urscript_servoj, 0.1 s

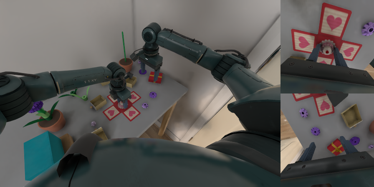R joints 65 42 -61 89 70 -102 -71, 512 -250 875, 0 -2 -100, 94 35 0, 80. L joints 82 -4 -107 66 -90 72 2, 462 -76 775, -1 0 -100, -94 -35 1, 43. Torso joints 349. Base. Camera 100 -29 1273, 60 -25 -77, -38 -92 0
servoj([1.1354, 0.7322, -1.0571, 1.5496, 1.2252, -1.7738, -1.2341]) # right
rq_move(70) # right
servoj([1.4351, -0.0718, -1.8682, 1.1524, -1.5709, 1.2551, 0.0315]) # left
rq_move(154) # left
set_torso([0.349])
set_base([0.000, 0.000, 0.0000])

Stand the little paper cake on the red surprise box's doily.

servoj([1.4353, -0.0715, -1.8683, 1.1530, -1.5713, 1.2548, 0.0325]) # left
rq_move(138) # left
set_base([0.000, 0.000, -0.0003])
